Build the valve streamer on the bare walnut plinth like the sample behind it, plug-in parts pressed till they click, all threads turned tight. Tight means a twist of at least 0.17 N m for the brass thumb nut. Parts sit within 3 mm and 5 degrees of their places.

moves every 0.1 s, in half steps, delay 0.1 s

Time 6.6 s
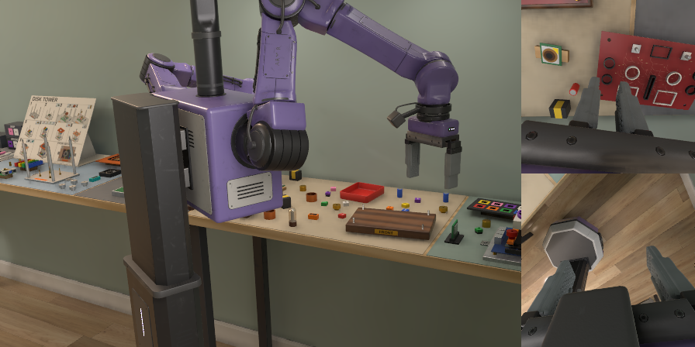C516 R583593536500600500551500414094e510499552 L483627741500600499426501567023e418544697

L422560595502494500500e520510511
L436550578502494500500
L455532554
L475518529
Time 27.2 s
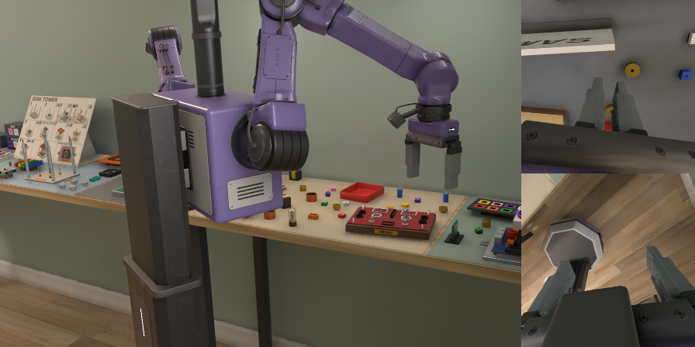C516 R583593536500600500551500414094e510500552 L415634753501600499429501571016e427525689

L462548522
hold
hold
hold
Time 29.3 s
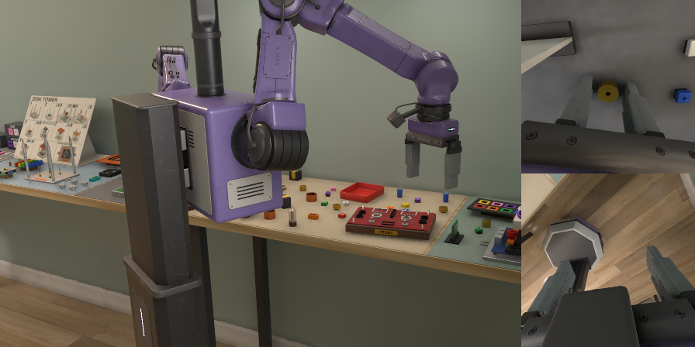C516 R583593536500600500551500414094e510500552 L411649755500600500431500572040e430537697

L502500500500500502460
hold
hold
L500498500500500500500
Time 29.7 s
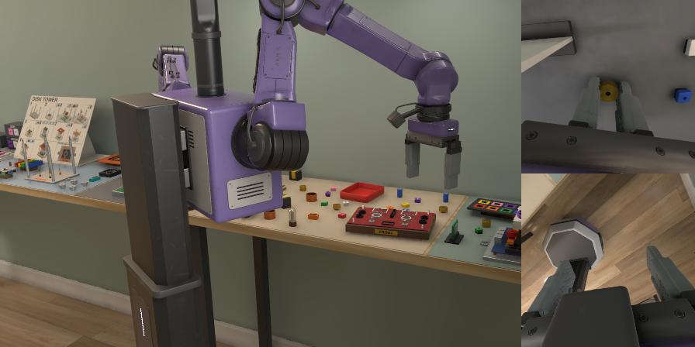C516 R583593536500600500551500414094e510500552 L411650755499600500431500572024e430537697

L500488500
L502464498
L514438491
L541420474
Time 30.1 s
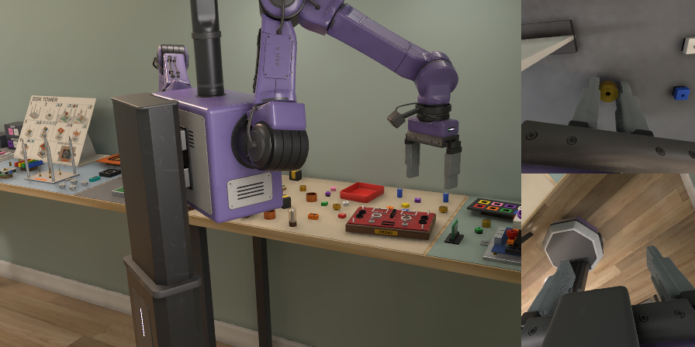C516 R583593536500600500551500414094e510500552 L411646755500600500430500572024e431534696

L572416454500498500500
L600430436
L619446426
L628464420498496500500
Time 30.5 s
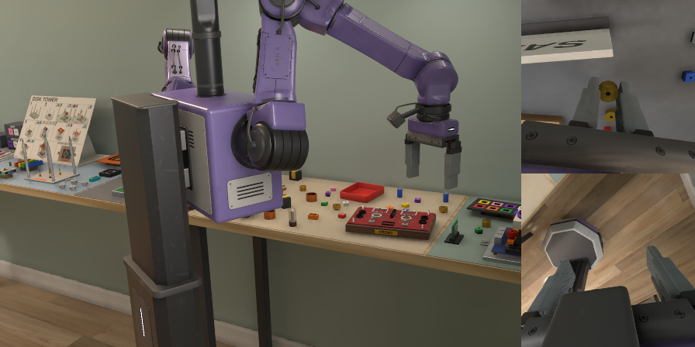C516 R583593536500600500551500414094e510500552 L424635748499600501430499571024e439522689

L631476418
L633484417498496500500
L634488415
L634488413498496500500
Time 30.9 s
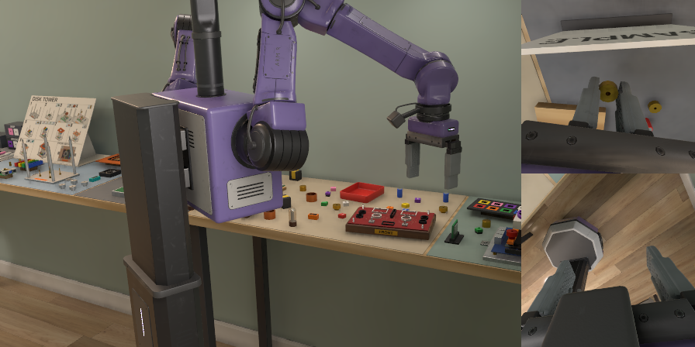C516 R583593536500600500551500414094e510500552 L443631736499600500429499570024e450513680

L634488413
L634488415
L634488415500498500500
L634488415500496500500
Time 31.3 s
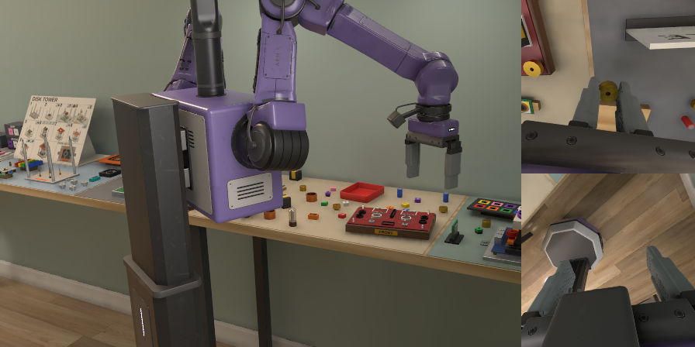C516 R583593536500600500551500414094e510500552 L463629723499600500428499569024e461509671

L634488413
L632488412
L630488410498498498500e562494422
L629488408498496498500e559496419
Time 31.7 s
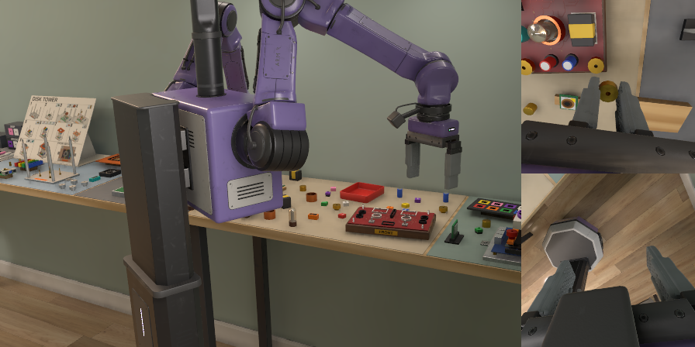C516 R583593536500600500551500414094e510500552 L483627710499600501426499568024e472507659

L627488405
L626488403
L624488402498496500500
L624488400
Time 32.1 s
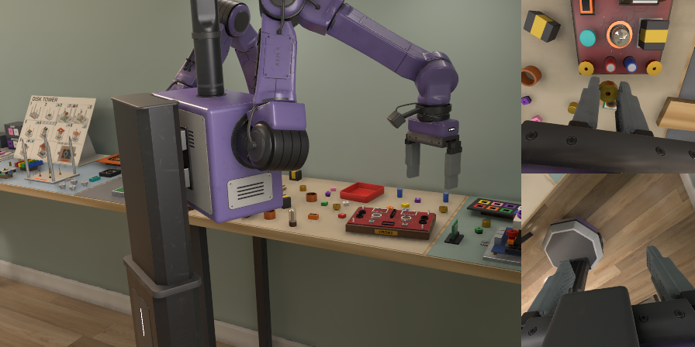C516 R583593536500600500551500414094e510500552 L502626696499600501425499566024e480507646

L622488400e523504442
L623488396498498498500e511502461
L621488396498496498500e502500480
L621486396e504502491
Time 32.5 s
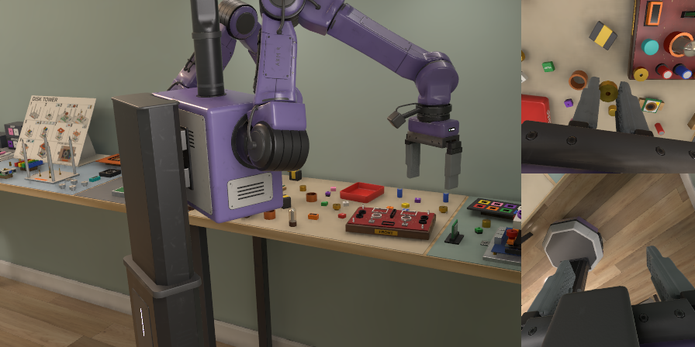C516 R583593536500600500551500414094e510500552 L520624681499600500424499565024e483507638

L621486396e508506500
L623486396500498500500e515512505
L621488396500496500500e522518511
L621488398e530524515
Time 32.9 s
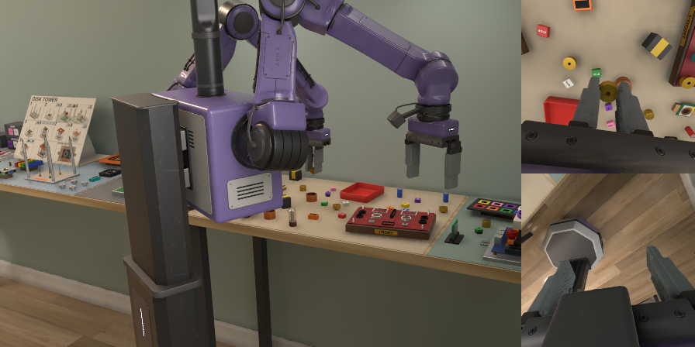C516 R583593536500600500551500414094e510500552 L538622666499600500423499564024e485509638

L619492397498496498500e537532516
L619500397e547542519
L614516402498496498500e554556522
L603540412e561570528
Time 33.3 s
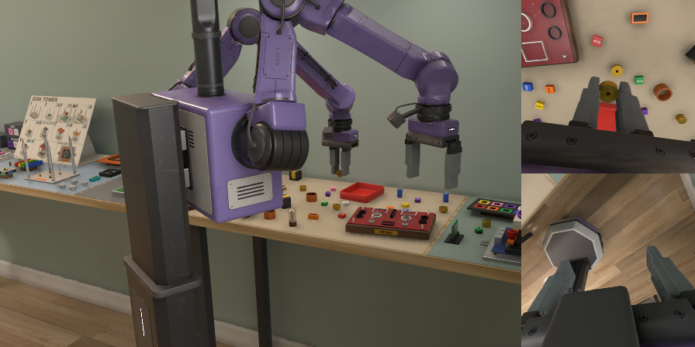C516 R583593536500600500551500414094e510500552 L555622650499600500422499563024e491514640

L583560430e561574528
L553570456e551566521
L526566477e536548512
L508546492e519530506
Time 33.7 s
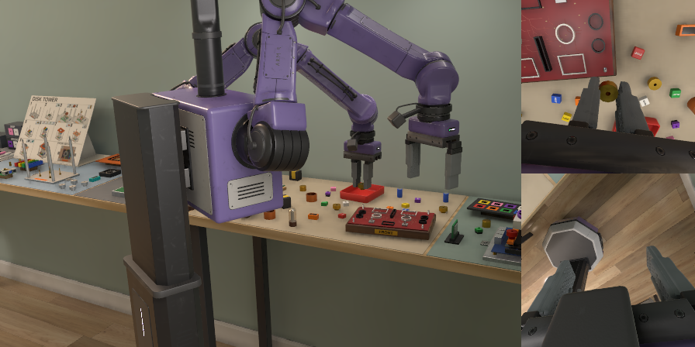C516 R583593536500600500551500414094e510500552 L566631642499600500422499562024e500525644

hold
hold
hold
hold
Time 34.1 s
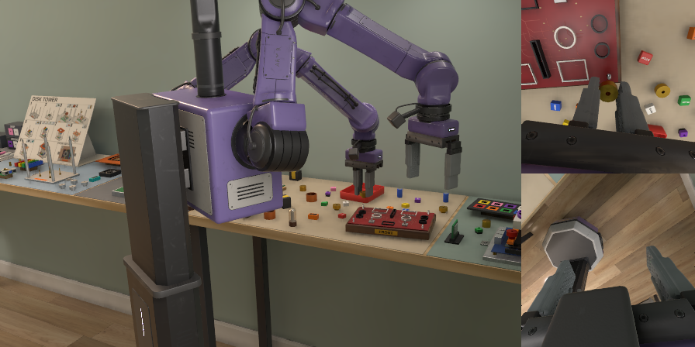C516 R583593536500600500551500414094e510500552 L566634641499600500422500562024e501527644

hold
L496504499
L494508499
L494512499
L498514500
L500514500
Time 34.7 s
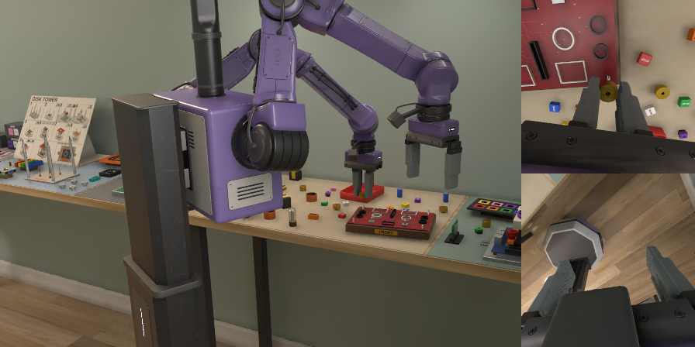C516 R583593536500600500551500414094e510500552 L565635641499600500421500562024e501527644

L500516500
L500516500
L498516500e504508511
L500514500e505510515
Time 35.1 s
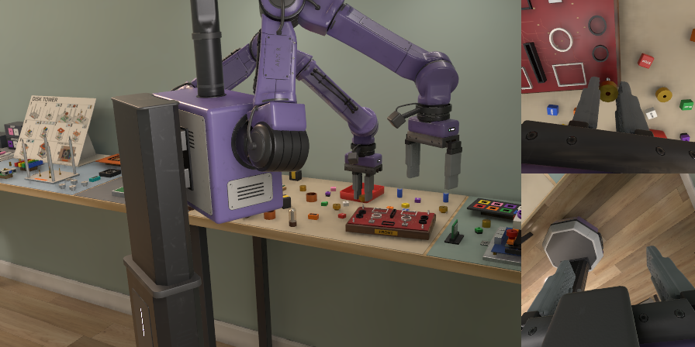C516 R583593536500600500551500414094e510500552 L565638641499600500421500562024e502528644

L500514500e502510517
L500514502e504510511
L500514500e505510505
L500514500e503508503
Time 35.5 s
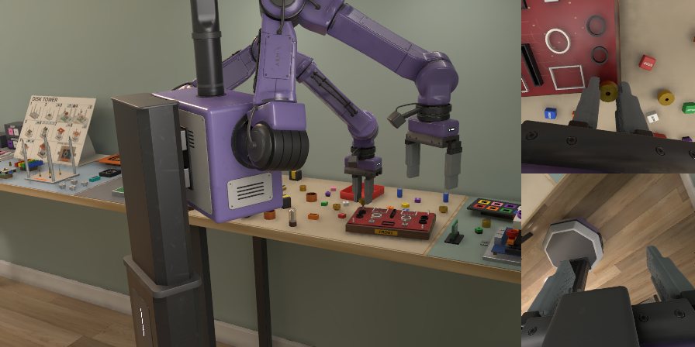C516 R583593536500600500551500414094e510500552 L565640641499600500422500562024e503530646

L500514500e506508501
L500516500e504508501
L500516500e504508499
L500516500e506510499
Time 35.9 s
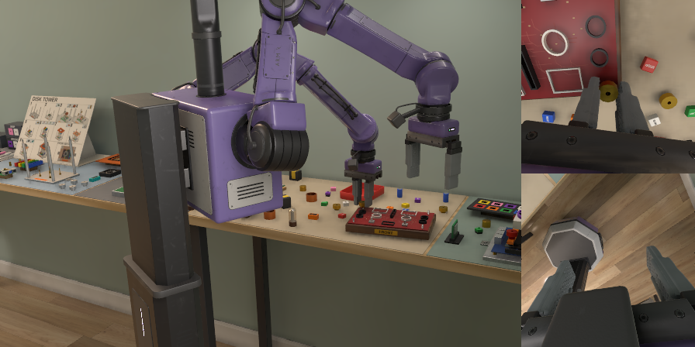C516 R583593536500600500551500414094e510499552 L565642641500600500422500562024e503531646

L500522500e506512499
L500500500
hold
hold
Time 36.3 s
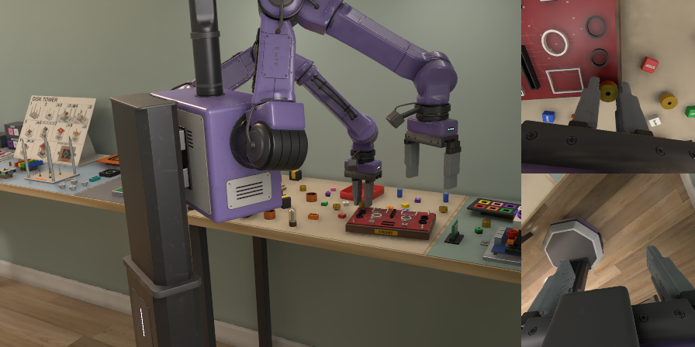C516 R583593536500600500551500414094e510500552 L565642641500600500421500562024e503531646

hold
hold
hold
L500500500500546500500
